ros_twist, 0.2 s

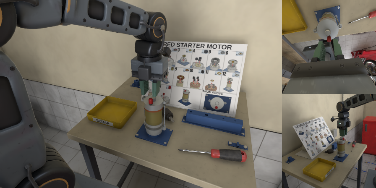R 379 -145 206, 0 0 -100, -8 -100 0, 26. Base. Camera -63 -289 471, 80 32 -51, 34 -94 -6

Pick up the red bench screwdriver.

twist: {linear: {x: -0.002, y: -0.060, z: 0.045}, angular: {x: -0.01, y: -0.12, z: 0.40}}
gripper: {position: 0.048}
cmd_vel: {linear: {x: 0.000, y: 0.000}, angular: {z: 0.00}}
